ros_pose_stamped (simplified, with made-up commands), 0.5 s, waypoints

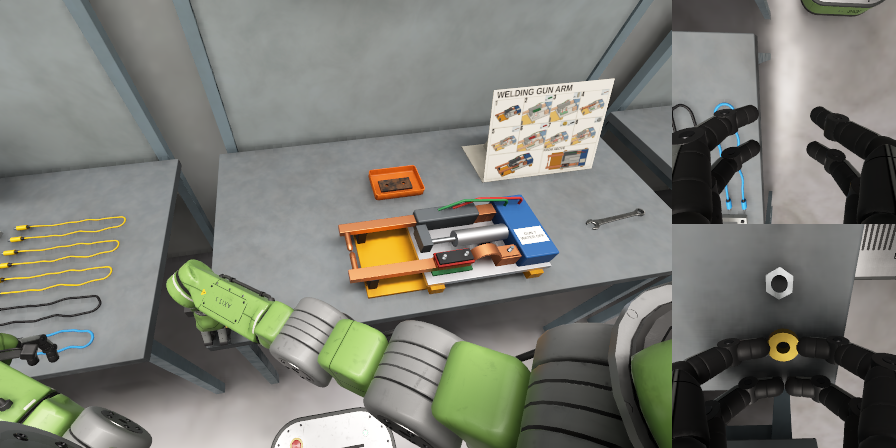R 414 246 -14, -1 7 -100, -100 -1 1, 20, tips 18 -18 130, 18 18 130, -18 8 128, -18 -8 128. L 304 533 165, 0 0 -100, -100 -1 0, 45, tips 19 31 146, 18 -31 146, -18 -31 147, -18 31 146. Base. Head -9 54. Camera 105 -8 820, 57 -9 -81, -15 -99 0
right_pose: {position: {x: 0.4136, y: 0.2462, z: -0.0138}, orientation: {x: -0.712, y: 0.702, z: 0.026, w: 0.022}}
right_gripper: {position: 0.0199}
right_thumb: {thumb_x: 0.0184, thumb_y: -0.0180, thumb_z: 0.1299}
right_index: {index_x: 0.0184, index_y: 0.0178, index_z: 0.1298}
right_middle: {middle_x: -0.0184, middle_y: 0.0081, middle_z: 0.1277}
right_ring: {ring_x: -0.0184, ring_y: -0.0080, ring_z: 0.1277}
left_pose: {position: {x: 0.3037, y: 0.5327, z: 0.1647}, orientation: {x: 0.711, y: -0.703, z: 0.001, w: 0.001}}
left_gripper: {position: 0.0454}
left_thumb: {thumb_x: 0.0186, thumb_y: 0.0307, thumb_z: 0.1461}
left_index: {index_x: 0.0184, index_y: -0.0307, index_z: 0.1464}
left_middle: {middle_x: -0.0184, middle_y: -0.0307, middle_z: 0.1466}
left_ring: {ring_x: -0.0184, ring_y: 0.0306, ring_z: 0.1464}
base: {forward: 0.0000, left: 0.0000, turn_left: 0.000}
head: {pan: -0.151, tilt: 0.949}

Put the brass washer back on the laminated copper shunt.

right_pose: {position: {x: 0.4171, y: 0.2232, z: 0.0199}, orientation: {x: -0.685, y: 0.728, z: 0.024, w: 0.023}}
right_gripper: {position: 0.0042}
right_thumb: {thumb_x: 0.0184, thumb_y: -0.0100, thumb_z: 0.1269}
right_index: {index_x: 0.0184, index_y: 0.0056, index_z: 0.1248}
right_middle: {middle_x: -0.0184, middle_y: 0.0023, middle_z: 0.1249}
right_ring: {ring_x: -0.0184, ring_y: -0.0023, ring_z: 0.1249}
left_pose: {position: {x: 0.3036, y: 0.5326, z: 0.1648}, orientation: {x: 0.711, y: -0.703, z: 0.001, w: 0.001}}
left_gripper: {position: 0.0456}
left_index: {index_x: 0.0184, index_y: -0.0316, index_z: 0.1463}
left_middle: {middle_x: -0.0184, middle_y: -0.0315, middle_z: 0.1465}
left_ring: {ring_x: -0.0184, ring_y: 0.0306, ring_z: 0.1463}
